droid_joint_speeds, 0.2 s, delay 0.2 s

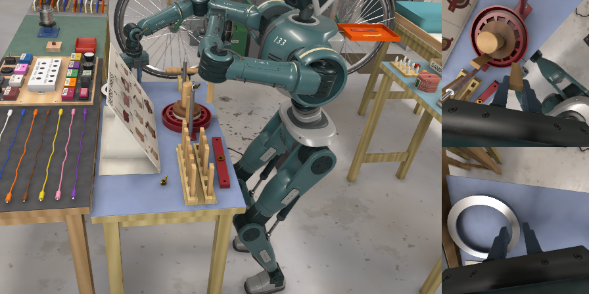R joints 93 42 -114 66 -79 71 -87, 564 -341 45, 0 0 -100, -95 -32 0, 28. L joints 97 0 -84 105 98 -94 41, 296 -83 199, 0 0 -100, -90 -44 0, 23. Torso joints 387. Base. Camera 598 1235 872, -22 -78 -59, -98 20 9

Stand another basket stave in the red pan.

[0.00, 0.00, 0.00, 0.00, 0.00, 0.00, 0.00, 0.75, -0.04, -0.31, -0.02, -0.80, -0.11, -0.03, -1.19, 1.00, 0.000, 0.000, 0.000, 0.00]
